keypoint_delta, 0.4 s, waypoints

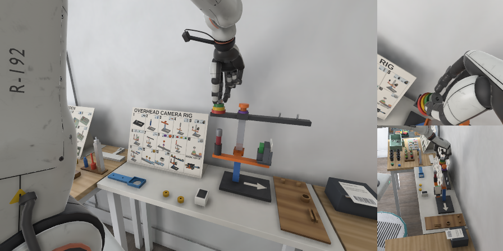R 122 101 663, 0 100 1, 37 -1 93, 23, tips 32 43 176, 27 92 178, 1 82 178, -14 59 88, -31 57 80. Camera 481, 0 31 95, 100 -1 0

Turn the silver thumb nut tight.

R500500500498500496501500505t479498500i517490500m515512500r500500500l500500500
